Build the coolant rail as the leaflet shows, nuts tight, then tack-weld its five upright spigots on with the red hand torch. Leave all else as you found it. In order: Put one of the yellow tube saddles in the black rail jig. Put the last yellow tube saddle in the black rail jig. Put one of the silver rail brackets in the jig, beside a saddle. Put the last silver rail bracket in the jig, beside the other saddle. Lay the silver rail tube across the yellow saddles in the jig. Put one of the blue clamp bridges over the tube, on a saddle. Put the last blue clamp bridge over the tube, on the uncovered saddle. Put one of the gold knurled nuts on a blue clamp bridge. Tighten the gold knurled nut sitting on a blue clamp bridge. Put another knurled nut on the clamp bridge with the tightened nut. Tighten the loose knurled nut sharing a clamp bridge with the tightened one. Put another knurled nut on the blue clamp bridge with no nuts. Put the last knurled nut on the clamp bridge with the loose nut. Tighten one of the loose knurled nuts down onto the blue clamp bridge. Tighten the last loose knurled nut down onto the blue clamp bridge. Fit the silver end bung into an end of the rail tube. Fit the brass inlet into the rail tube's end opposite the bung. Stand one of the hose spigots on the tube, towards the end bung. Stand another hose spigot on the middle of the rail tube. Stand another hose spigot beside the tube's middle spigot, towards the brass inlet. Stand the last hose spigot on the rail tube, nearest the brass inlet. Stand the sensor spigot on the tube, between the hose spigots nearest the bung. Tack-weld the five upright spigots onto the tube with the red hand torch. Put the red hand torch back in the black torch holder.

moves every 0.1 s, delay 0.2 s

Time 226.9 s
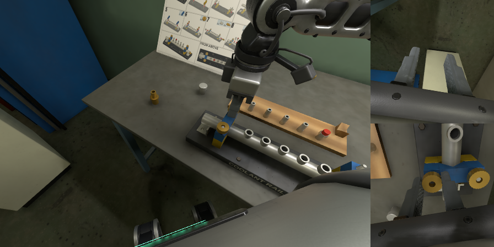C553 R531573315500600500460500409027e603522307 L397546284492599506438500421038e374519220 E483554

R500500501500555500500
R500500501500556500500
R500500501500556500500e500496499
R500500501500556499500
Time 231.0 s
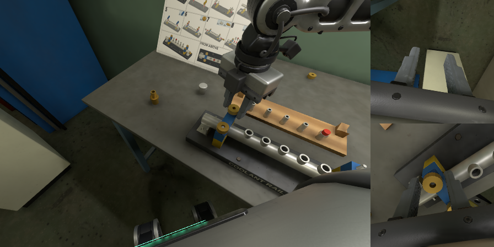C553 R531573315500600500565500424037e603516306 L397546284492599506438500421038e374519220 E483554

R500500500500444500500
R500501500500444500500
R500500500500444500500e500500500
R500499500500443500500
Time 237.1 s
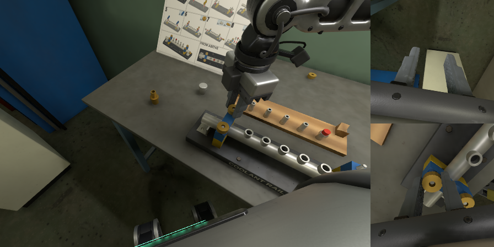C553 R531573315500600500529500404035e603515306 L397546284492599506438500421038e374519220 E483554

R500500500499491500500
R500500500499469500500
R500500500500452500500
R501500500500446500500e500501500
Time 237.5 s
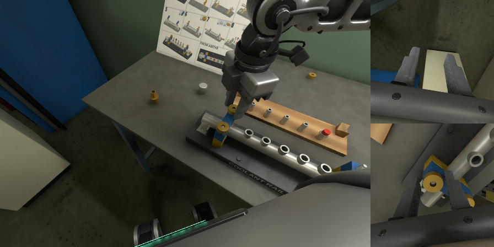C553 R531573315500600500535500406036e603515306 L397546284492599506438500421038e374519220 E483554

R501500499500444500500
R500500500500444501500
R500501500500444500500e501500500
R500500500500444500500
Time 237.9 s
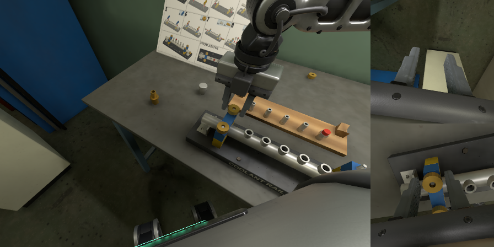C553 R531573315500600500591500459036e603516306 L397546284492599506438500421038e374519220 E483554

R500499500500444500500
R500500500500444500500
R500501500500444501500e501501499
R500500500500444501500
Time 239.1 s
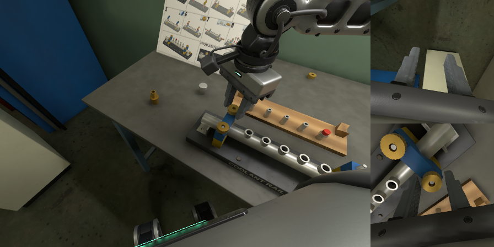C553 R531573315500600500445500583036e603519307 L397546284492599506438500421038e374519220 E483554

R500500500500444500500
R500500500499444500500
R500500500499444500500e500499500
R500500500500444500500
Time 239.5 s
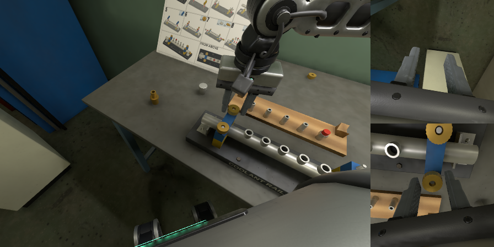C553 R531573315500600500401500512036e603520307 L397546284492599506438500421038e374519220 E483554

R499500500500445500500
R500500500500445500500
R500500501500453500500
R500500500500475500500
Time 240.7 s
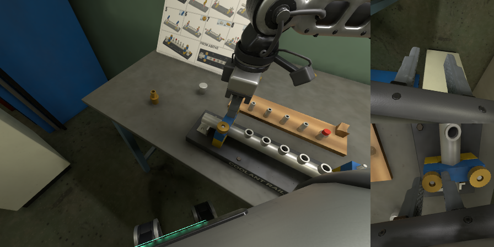C553 R531573315500600499451500413027e603520307 L397546284492599506438500421038e374519220 E483554

R501500501500557499500
R501500501500557499500e500496500
R501500501500557499500
R501500501500557499500
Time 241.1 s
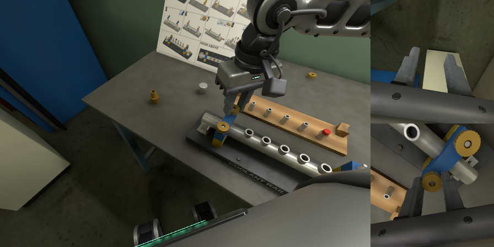C553 R531573315500600499405500467027e603521307 L397546284492599506438500421038e374519220 E483554

R501500501500558499500
R501500501500558499500e499497500
R500500501500557499500
R500500501500557499500
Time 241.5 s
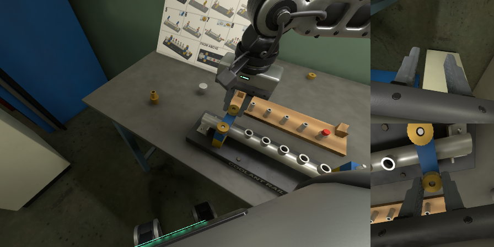C553 R531574315499600500414500551027e603520307 L397546284492599506438500421038e374519220 E483554

R500500501500557499500e498496501
R500500501500557499500
R500500501500557500500
R500500501500557500500e500496499
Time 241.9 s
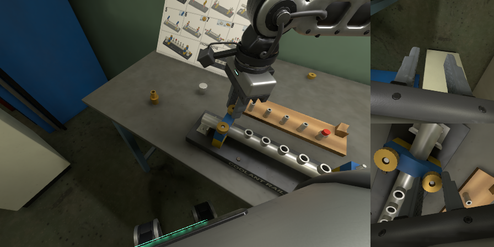C553 R531574315500600500493500600027e603519307 L397546284492599506438500421038e374519220 E483554

R500500501500557500500
R500500501500557500500
R500500501500557500500
R500500501500557500500e499497500
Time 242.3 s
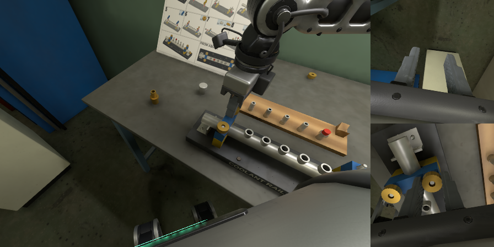C553 R531573315500600500571500570027e603517306 L397546284492599506438500421038e374519220 E483554

R500500501500557500500
R500500501500557500500
R500500501500558500500e501496499
R500500501500558500500
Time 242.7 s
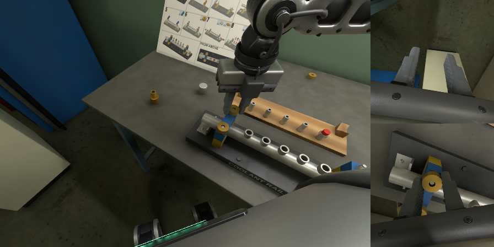C553 R531574315500600500600500492027e603517306 L397546284492599506438500421038e374519220 E483554

R500500501500557500500
R501500501500557500500
R501500501500548500500e500497499
R501500501500526500500
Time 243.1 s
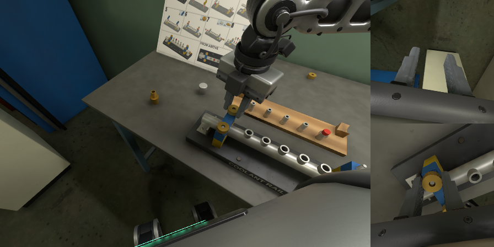C553 R531574315500600500559500419027e603516306 L397546284492599506438500421038e374519220 E483554

hold
R501500501500502500500
hold
hold
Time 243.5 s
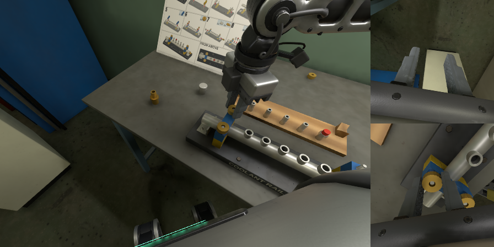C553 R531574315500600500529500404027e603515306 L397546284492599506438500421038e374519220 E483554

R500500500500500500500
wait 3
R500500500500500500510
R500500500500500500509
hold
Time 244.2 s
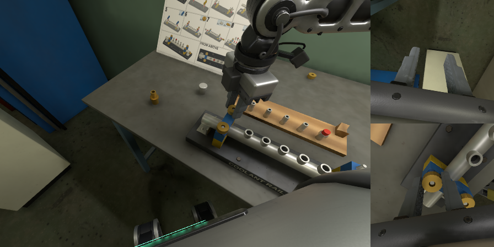C553 R531574315500600500529500404028e603515306 L397546284492599506438500421038e374519220 E483554

hold
R500500500500495500500
R501500501500474500500
R501500501500453500500
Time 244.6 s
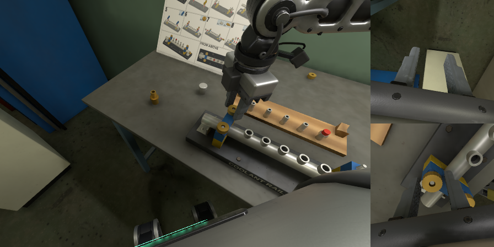C553 R531574315500600500530500405036e603515306 L397546284492599506438500421038e374519220 E483554

R500500500500444500500
R500500500500442500500e499499500
R500500500500442500500
R500500500500443500500
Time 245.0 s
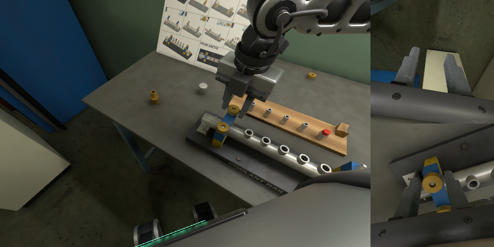C553 R531574315500600500585500447036e603517306 L397546284492599506438500421038e374519220 E483554

R500501500500443500500
R500500500500442500500
R500500500500442500500e500500500
R500500500500443500500
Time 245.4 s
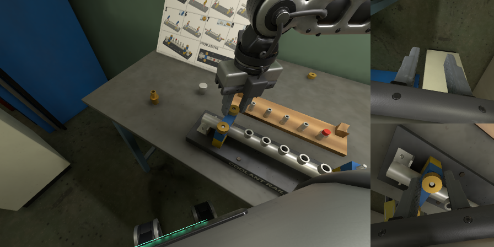C553 R531574315500600500595500532036e603517306 L397546284492599506438500421038e374519220 E483554

R500500500500443500500
R500500500500442500500
R500500500500442500500e500500500
R500500500500443500500
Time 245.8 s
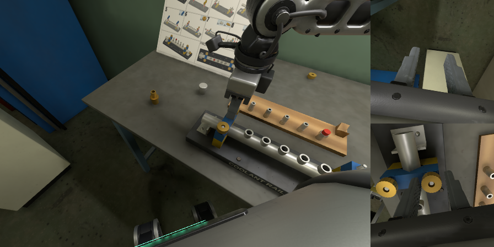C553 R531574315500600500536500593036e603518307 L397546284492599506438500421038e374519220 E483554

R500500500499443500500
R500500500499442500500
R500500500500442500500e500500500
R500500500500443501500
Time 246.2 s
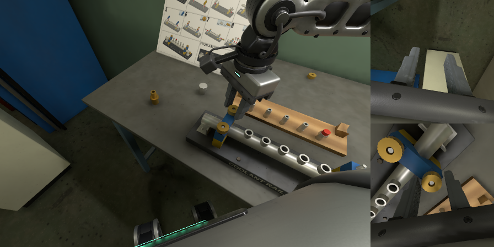C553 R531574315500600500450500587036e603519307 L397546284492599506438500421038e374519220 E483554

R500500500500443500500
R500500500500442500500
R500500500500442500500e500501500
R500500501500443500500
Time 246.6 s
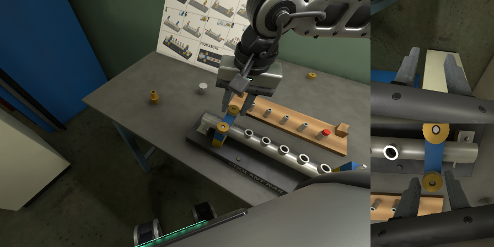C553 R531574315500600500401500517036e603520307 L397546284492599506438500421038e373519220 E483554

R500500500500443500500
R500500500500448500500e499499500
R500500500500469500500
R500500500500490500464
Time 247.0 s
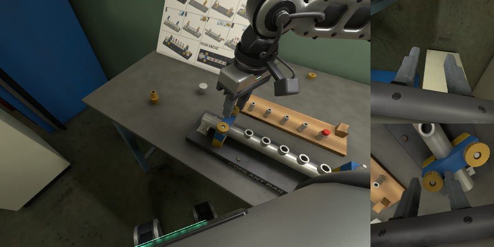C553 R531574315500600500424500435036e603521307 L397546284492599506438500421038e374519220 E483554

hold
hold
hold
R501500501500506500500
R501500501500527500500
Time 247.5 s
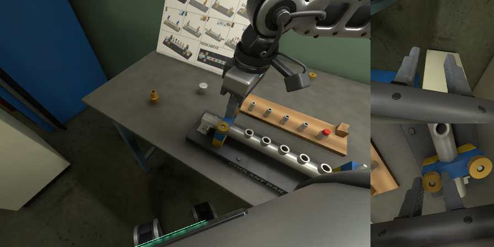C553 R531574315500600500437500422027e603520307 L397546284492599506438500421038e374519220 E483554

R501500501500549500500
R501500501500557499500
R501500501500558499500e500496500
R501500501500559500500
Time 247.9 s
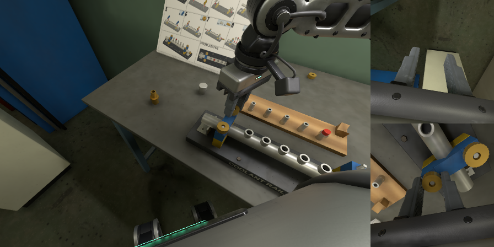C553 R531574315500600500412500452027e603521307 L397546284492599506438500421038e374519220 E483554

R501500501500559499500
R501500501500559499500
R501500501500559499500e500497500
R501500501500559499500
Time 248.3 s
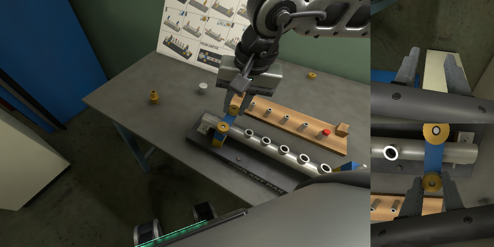C553 R531574315500600500404500527027e603520307 L397546284492599506438500421038e374519220 E483554

R501500501500559499500
R500500501500559499500e498496501
R500500501500559500500
R500500501500559500500
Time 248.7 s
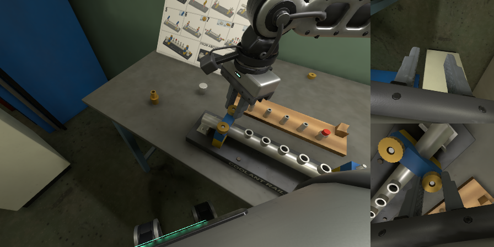C553 R531574315500600500460500592027e603520307 L397546284492599506438500421038e374519220 E483554

R500500501500558500500e501496499
R500500501500558500500
R500500501500559500500
R500500501500559500500
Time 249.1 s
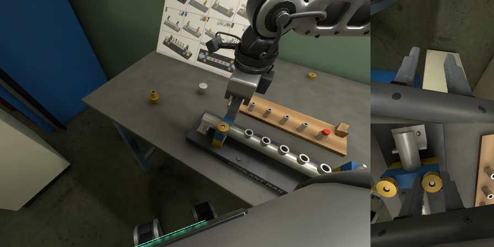C553 R531574315500600500555500584027e603518306 L397546284492599506438500421038e374519220 E483554

R500500501500559500500e501497499
R500500501500559500500
R500500501500560500500
R501500500500560499500
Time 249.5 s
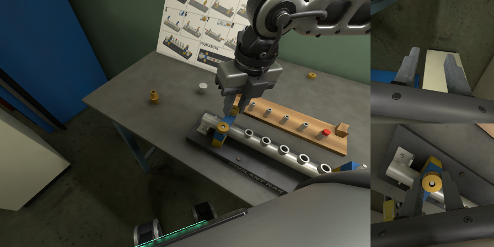C553 R531574315500600500599500512027e603517306 L397546284492599506438500421038e374519220 E483554

R500500500500559500500e498496500
R500500500500559500500
R500500500500553500500
R500500501500532500500
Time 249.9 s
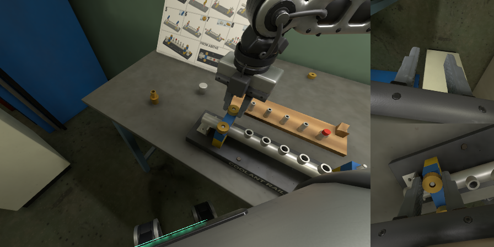C553 R531574315500600500571500430028e603516306 L397546284492599506438500421038e374519220 E483554

R500500501500512500500
hold
hold
R499500501500501500511
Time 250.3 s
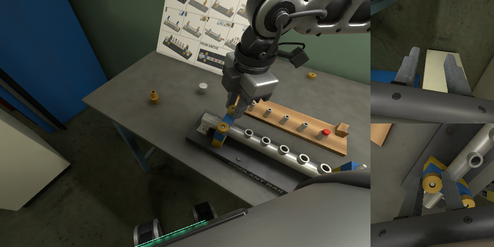C553 R531574315500600500529500404027e603516306 L397546284492599506438500421038e373519220 E483554

hold
hold
hold
hold
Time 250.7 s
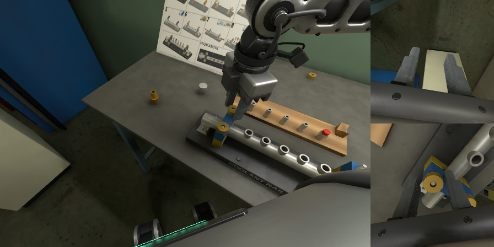C553 R531574315500600500528500404038e602516306 L397546284492599506438500421038e374519220 E483554

hold
R500492499500499500505
R502484502500498500500
R510484514502492499500
R519491527504485497500e509498491
R527503538506478495500
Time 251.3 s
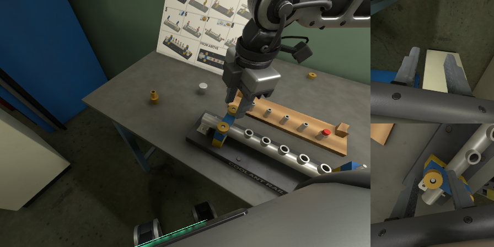C553 R531572315500600500529500404043e603515306 L397546284492599506438500421038e374519220 E483554

R532512545508473494500
R534516548508472494500
R534516549508472494500
R533517549509471493500
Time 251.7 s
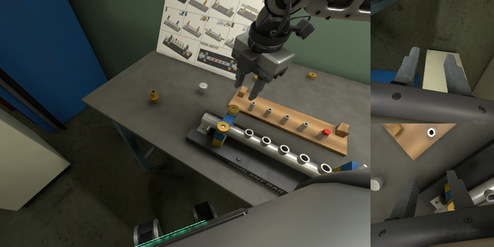C553 R542571331505599510558505418043e608517301 L397546284492599506438500421038e374519220 E483554

R533517549509471493500
R533516549508471494500
R532516549508472494500e505504494
R530515545508474494500e503501496
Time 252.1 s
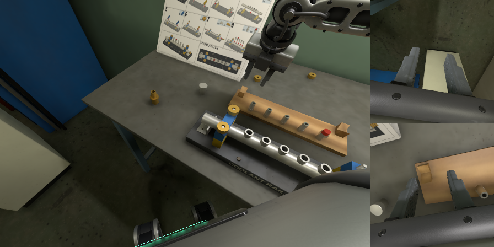C553 R557578353507597524587506451043e612522297 L397546284492599506438500421038e374519220 E483554

R525513538508478495500
R516513525505486497500
R507514512503493499500
R501508505502497500500
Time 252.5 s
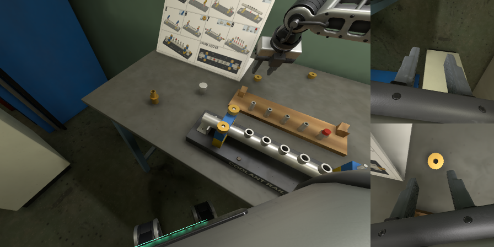C553 R570584372503593536599501489043e613523296 L397546284492599506438500421038e374519220 E483554

R500503501
R499500500500500500500
hold
R500501500
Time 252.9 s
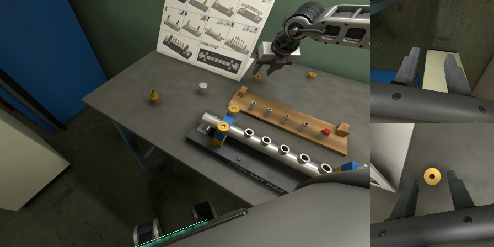C553 R572588375502592539600500495043e613524297 L397546284492599506438500421038e374519220 E483554

R500508502
R499515504
R499518504
R500516503
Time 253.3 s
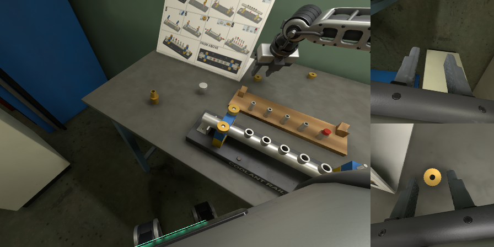C553 R572590376502592539600500495043e612524297 L397546284492599506438500421038e374519220 E483554

R501509502
hold
hold
R499500500500500500460
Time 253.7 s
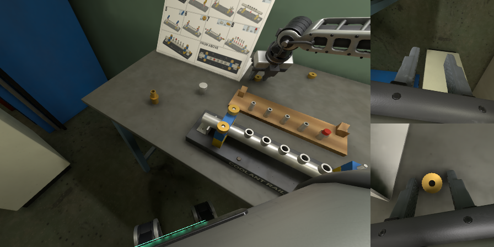C553 R572596377502592539600500495043e611526299 L397546284492599506438500421038e374519220 E483554

R500500500500500500460
R500501500500500500473
hold
hold
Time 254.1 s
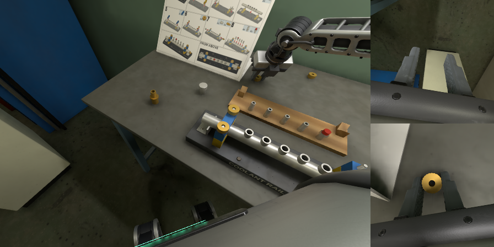C553 R572596377502592539600500495027e611526299 L397546284492599506438500421038e374519220 E483554

hold
R500492500
R500483497500498500500
R502477485500490500500
R504477472500482500500
R506481461500475500500
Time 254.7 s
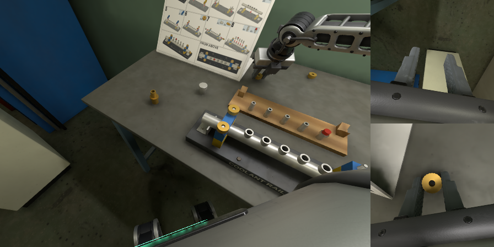C553 R572593377502592539600500496027e612525298 L397546284492599506438500421038e374519220 E483554

R507485454500471500500
R507486450500469501500
R507486449499468500500
R507486450499468500500
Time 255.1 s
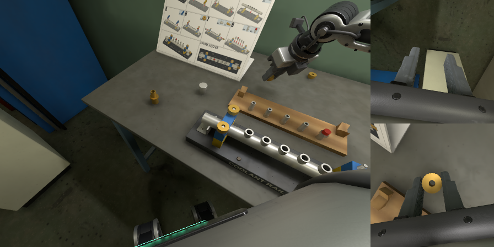C553 R574583361488592537595499531027e622528281 L397546284492599506438500421038e374518220 E483554

R508487450499468500500e506514458
R508487449499468500500e503517459
R508487448499468500500e500515463
R509487448499469500500e498513465
